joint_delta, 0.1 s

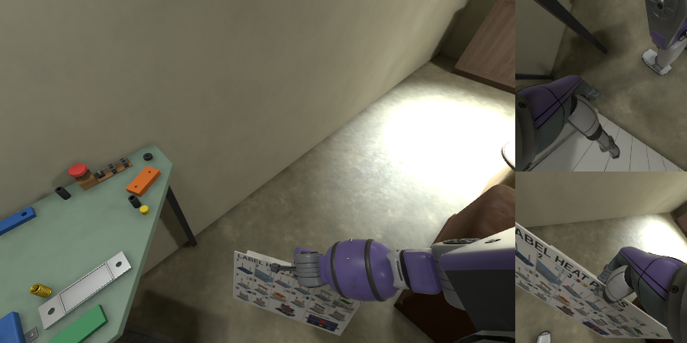R joints 30 39 -77 82 4 -55 107, 287 -212 631, -21 13 -97, 82 -52 -25, 0, tips 15 40 123, 21 52 125, 5 52 124, -12 52 121. L joints -2 18 -28 30 0 -15 29, -34 331 491, -62 18 -76, -78 -7 62, 96, tips 15 12 123, 21 -106 124, 4 -106 125, -13 -107 122. Torso joints 517. Base. Head -18 50. Camera 103 -24 1408, 61 -20 -77, -31 -95 0

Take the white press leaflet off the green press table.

R484477500465474516519501t503529485i499478488m500493496r500498499 L500500500501499500500500 B500500500
